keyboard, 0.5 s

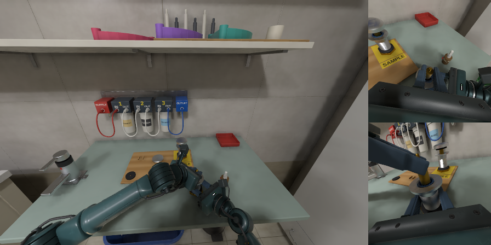R 49 480 363, -60 18 78, 79 1 61, 40. L 51 407 358, 54 59 60, 73 3 -68, 18. Base. Camera 521, 0 45 89, 100 0 0

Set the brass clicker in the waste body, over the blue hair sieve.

R> x10 L> f13 e8 x17
